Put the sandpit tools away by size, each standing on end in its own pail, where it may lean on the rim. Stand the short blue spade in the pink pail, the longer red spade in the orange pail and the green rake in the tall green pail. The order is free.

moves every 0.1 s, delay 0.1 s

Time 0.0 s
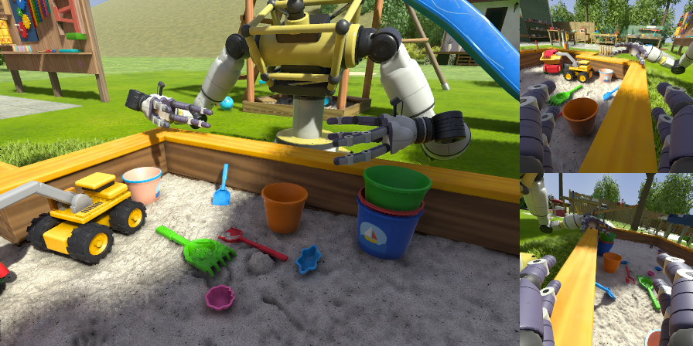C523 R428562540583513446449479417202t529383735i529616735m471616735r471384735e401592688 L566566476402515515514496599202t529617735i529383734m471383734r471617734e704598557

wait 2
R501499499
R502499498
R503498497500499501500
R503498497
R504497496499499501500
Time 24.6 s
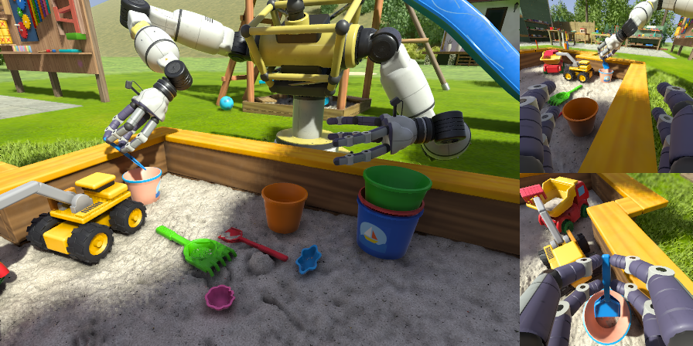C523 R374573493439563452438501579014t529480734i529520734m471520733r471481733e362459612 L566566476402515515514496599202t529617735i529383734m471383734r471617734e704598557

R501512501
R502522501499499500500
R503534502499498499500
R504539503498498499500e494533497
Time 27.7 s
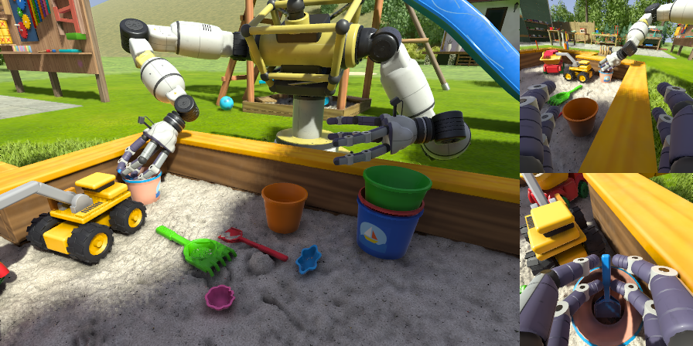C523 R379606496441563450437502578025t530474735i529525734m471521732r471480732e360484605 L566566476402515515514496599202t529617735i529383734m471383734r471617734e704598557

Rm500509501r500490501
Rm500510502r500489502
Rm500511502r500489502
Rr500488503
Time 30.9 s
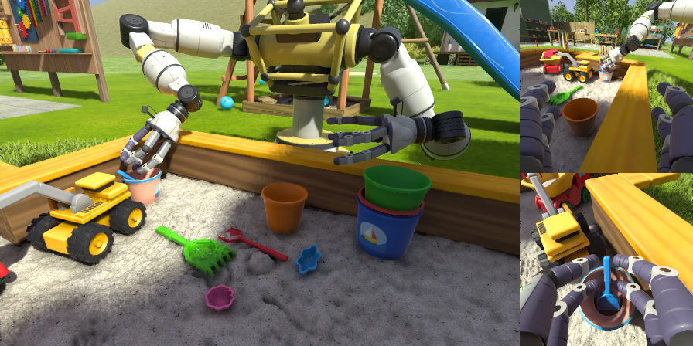C523 R385594499442564449437503577028t530473734i529527735m471526734r471473734e360477608 L566566476402515515514496599202t529617735i529383734m471383734r471617734e704598557

R544490482498504490500
R544497477498506486500t500497501i500503500m500503500r500497500
R540501476498506483500e509504482
R534503477497506482500e505505490
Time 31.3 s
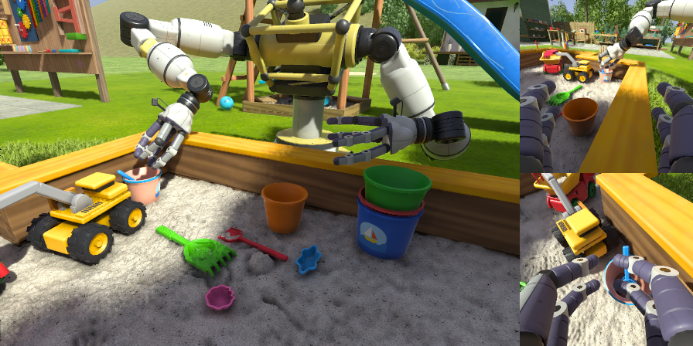C523 R403590492449571451443515581030t530472735i529528735m471528734r471472735e364478598 L566566476402515515514496599202t529617735i529383734m471383734r471617734e704598557

R532504477497506482500t500499500
R531504477498507482500
R532505477498507481500
R532505477498507482500
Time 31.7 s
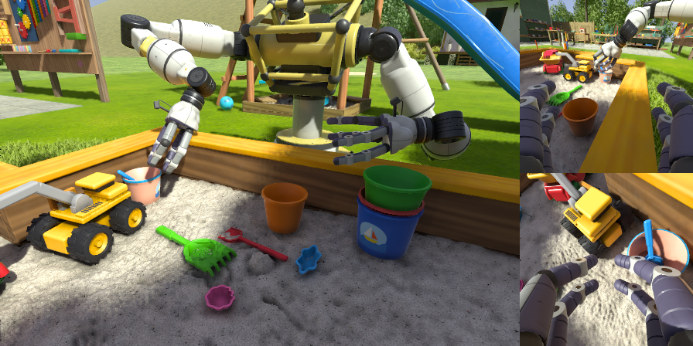C523 R417592482463581454459530586034t530470735i529529735m471529735r471471735e367481593 L566566476402515515515496599202t529617735i529383734m471383734r471617734e704597557

R531505476499508482500
R532506476499508482500
R532506476500509482500e507513488
R533506476500509483500e509513486
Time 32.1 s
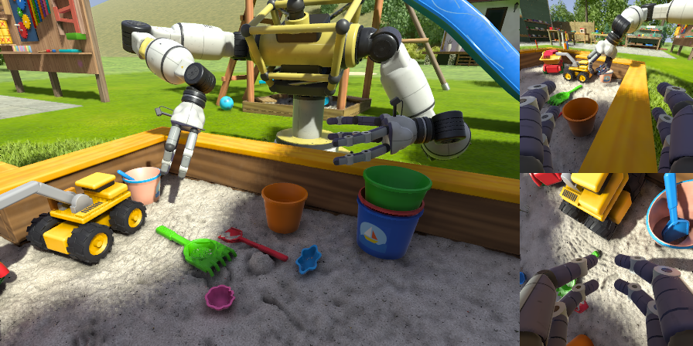C523 R432595472478588458479538590034t530470735i529529735m471529735r471470735e370487586 L566566476402515515514496599202t529617735i529383734m471383734r471617734e704597557

R533504476500509484500e510514485
R533506476501510484500e511517484
R534507475502510483500e513518483
R533506475503510484500
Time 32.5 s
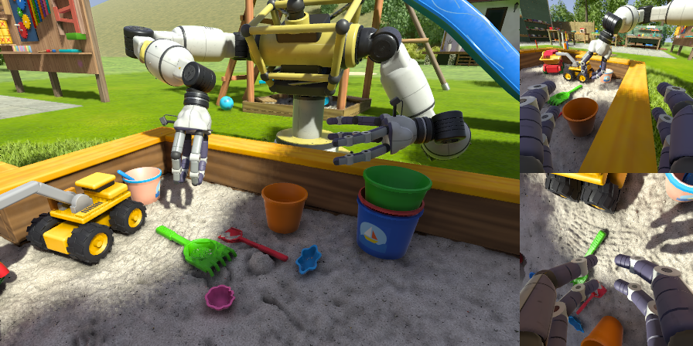C523 R446597462493592463502538593034t530470735i529529735m471529735r471470735e376493578 L566566476402515515514496599202t529617735i529383734m471383734r471617734e704598557

R534505474503511484500
R534507475504511485500
R534508475504511486500
R534507474504511486500e522517479
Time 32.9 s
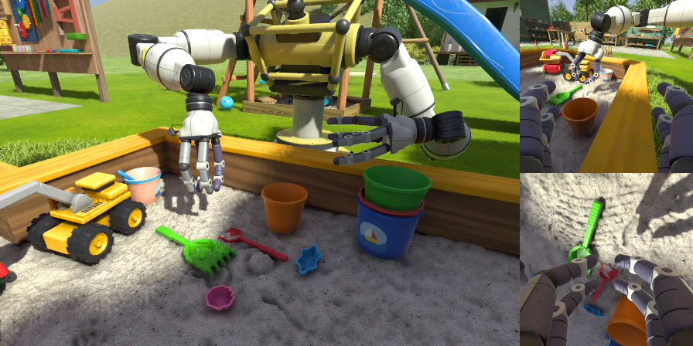C523 R461600452509595470525528593034t530470735i529530735m471529735r471470735e385501569 L566566476402515515515496599202t529617735i529383734m471383734r471617734e704597557

R535507474505512487500
R535508474506512487500
R537510473506512487500
R536516473506511489500e534521477
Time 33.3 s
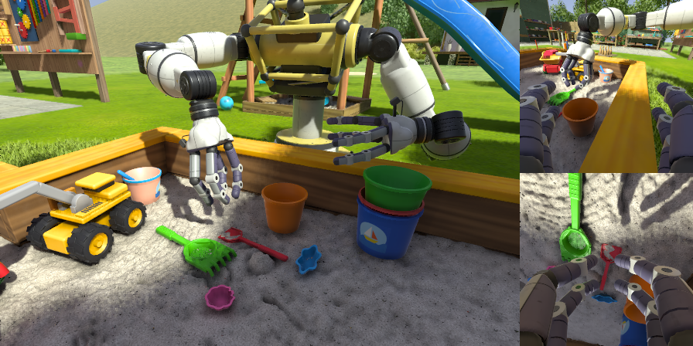C523 R477603441523595477545511589034t530470735i529530735m471529735r471470735e397509558 L566566476402515515515496599202t529617735i529383734m471383734r471617734e704597557

R537521473506510491500e539519476
R534526475504508493500
R525533483502506496500
R513534491
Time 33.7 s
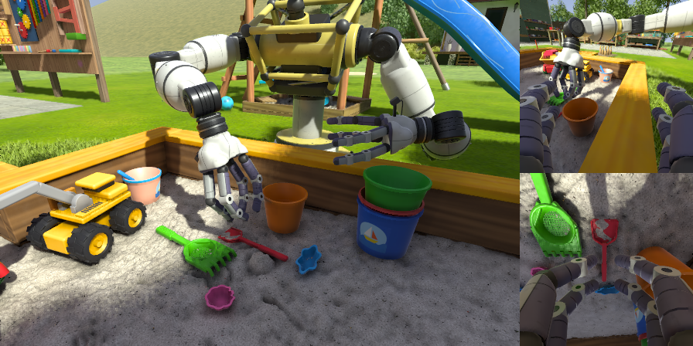C523 R492612431533593484556495583034t530470735i529530735m471529735r471470735e414519549 L566566476402515515515496599202t529617735i529383734m471383734r471617734e705597557

R504530496
R500522499
R498512500e497503502
hold
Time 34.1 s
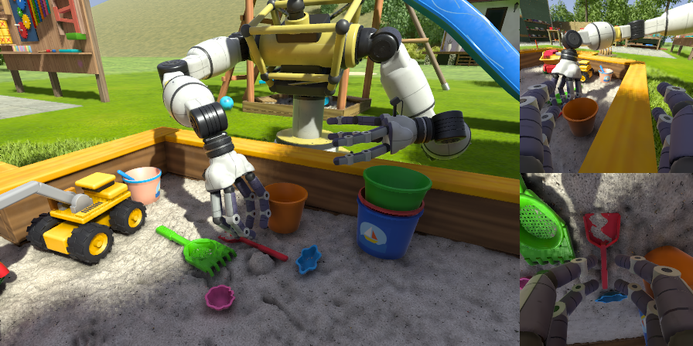C523 R494623429533593482557495582034t530470735i529530735m471529735r471470735e417524549 L566566476402515515514496599202t529617735i529383734m471383734r471617734e705598557

hold
R500500500
R499503499
R497508499499500500500
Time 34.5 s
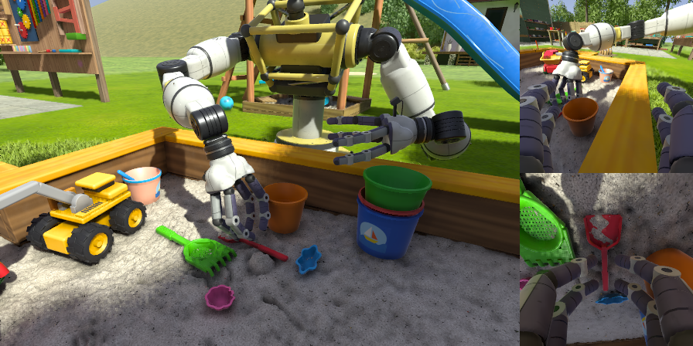C523 R494623429532593482558496582034t530470735i529530735m471529735r471470735e416523549 L566566476402515515514496599202t529617735i529383734m471383734r471617734e704598557

R496512499
R498512500
R498507502
R494503505
